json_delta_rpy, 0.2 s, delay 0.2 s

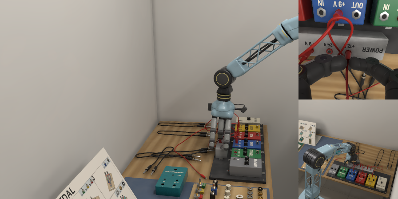R 631 -73 86, 8 -2 -100, -16 99 -3, 2, tips 0 -14 159, 30 98 175, 0 11 160, -30 98 175. Base. Camera 241 1500 722, 41 -87 -27, -91 -41 -5

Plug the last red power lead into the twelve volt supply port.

{"arm": {"position": {"x": 0.0, "y": 0.0, "z": 14.3}, "grip": 0.09, "index": {"index_x": 0.0, "index_y": 6.4, "index_z": -5.4}, "middle": {"middle_x": 0.0, "middle_y": 2.2, "middle_z": 0.2}}}
